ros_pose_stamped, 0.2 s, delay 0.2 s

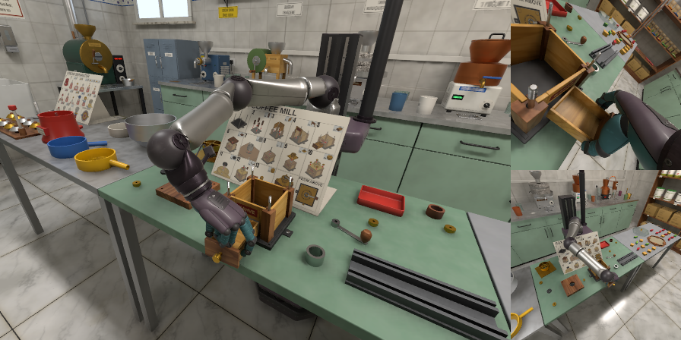R 658 6 44, 0 -1 -100, -20 98 -1, 65, tips 15 6 124, 24 88 125, 6 86 125, -10 43 56, -22 42 51. Base. Camera 970 241 419, -78 -44 -45, -51 86 4
pose: {position: {x: 0.6579, y: 0.0062, z: 0.0440}, orientation: {x: 0.100, y: -0.995, z: 0.004, w: 0.002}}
gripper: {position: 0.0655}
thumb: {thumb_x: 0.0153, thumb_y: 0.0064, thumb_z: 0.1244}
index: {index_x: 0.0239, index_y: 0.0876, index_z: 0.1251}
middle: {middle_x: 0.0059, middle_y: 0.0861, middle_z: 0.1253}
ring: {ring_x: -0.0104, ring_y: 0.0429, ring_z: 0.0558}
little: {little_x: -0.0220, little_y: 0.0420, little_z: 0.0509}
base: {forward: 0.0000, left: 0.0000, turn_left: 0.000}

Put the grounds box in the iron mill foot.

pose: {position: {x: 0.6528, y: 0.0065, z: 0.0412}, orientation: {x: 0.099, y: -0.995, z: 0.002, w: 0.004}}
gripper: {position: 0.0507}
thumb: {thumb_x: 0.0163, thumb_y: 0.0181, thumb_z: 0.1243}
index: {index_x: 0.0233, index_y: 0.0793, index_z: 0.1251}
middle: {middle_x: 0.0058, middle_y: 0.0821, middle_z: 0.1252}
ring: {ring_x: -0.0105, ring_y: 0.0431, ring_z: 0.0554}
little: {little_x: -0.0213, little_y: 0.0412, little_z: 0.0507}
base: {forward: -0.0001, left: -0.0002, turn_left: 0.000}
